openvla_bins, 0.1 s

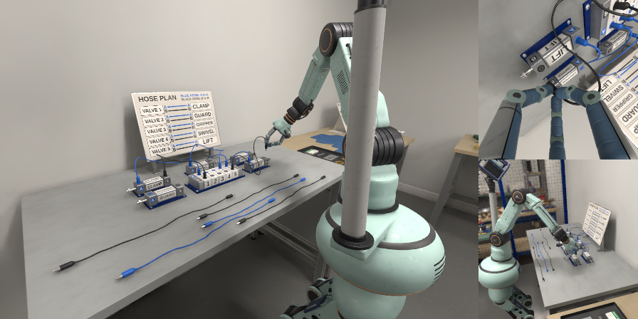R 143 -89 1195, -61 65 44, -73 -68 -1, 6, tips 0 -18 146, 7 0 142, -7 1 142. Base. Camera 1321, 3 -93 -36

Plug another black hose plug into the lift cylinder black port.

128 130 129 128 128 128 0 128 128 128 128 128 128 128 128 128 128 128 128
